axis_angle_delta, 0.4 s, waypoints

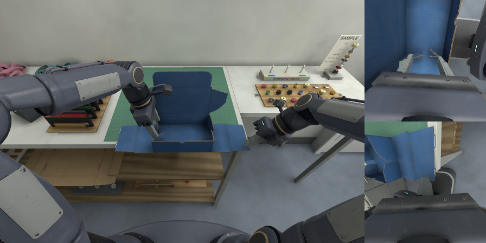R 401 -240 853, 7 53 -85, 1 -85 -53, 0. L 447 94 896, 2 -22 -98, -100 0 -2, 64. Base. Head 0 49. Camera 48 -1 1378, 66 0 -75, 0 -100 0

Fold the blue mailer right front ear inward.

right position: -0.4 -3.6 -0.5; rotation: 0.85 -0.51 -0.16 4.1
left position: 0.0 0.1 -1.3; rotation: 0.44 0.88 0.19 1.2; gripper: 6.6
base: 0.0 0.0 0.0
